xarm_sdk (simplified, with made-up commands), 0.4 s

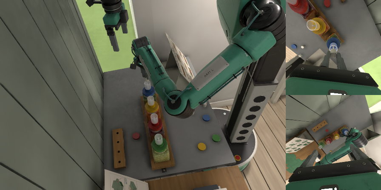R 594 186 613, 0 0 -100, -20 -98 0, 110. L 534 54 273, 0 0 -100, 75 -66 0, 22. Base. Camera 430 874 1062, 11 -65 -75, -99 -2 -13
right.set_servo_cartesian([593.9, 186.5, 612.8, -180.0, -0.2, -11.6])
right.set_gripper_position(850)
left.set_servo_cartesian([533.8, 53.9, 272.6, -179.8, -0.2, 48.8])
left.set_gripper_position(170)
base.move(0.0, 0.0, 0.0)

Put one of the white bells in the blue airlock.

right.set_servo_cartesian([593.8, 187.0, 612.8, -180.0, -0.3, -11.6])
left.set_servo_cartesian([534.7, 55.8, 258.3, -179.8, -0.2, 48.9])
left.set_gripper_position(124)
